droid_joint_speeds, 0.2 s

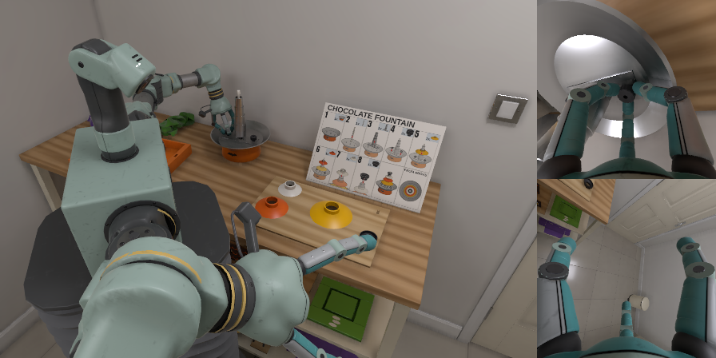R joints 95 116 -35 135 -88 92 -126, 259 -403 447, 80 19 -57, 46 -81 36, 142, tips 0 -82 147, 71 41 147, -71 41 147. L joints 30 85 -34 63 131 -95 -32, 372 679 92, 19 -18 -96, -80 54 -26, 20, tips 0 19 145, 14 -11 144, -17 -6 145. Torso joints 412. Camera 103 -636 820, 26 76 -59, 95 -32 0

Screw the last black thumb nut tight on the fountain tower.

[0.00, -0.01, 0.00, 0.00, 0.00, 0.00, 0.01, 0.00, 0.000, 0.000, 0.000, 0.000, 0.000, 0.000, 0.000, 0.000, 0.000, -0.13, -0.01, 0.16, 0.00, -0.02, -0.03, -1.89, 0.96, 0.000, -0.009, -0.006, -0.002, 0.010, -0.008, 0.004, -0.002, -0.006, 0.000]
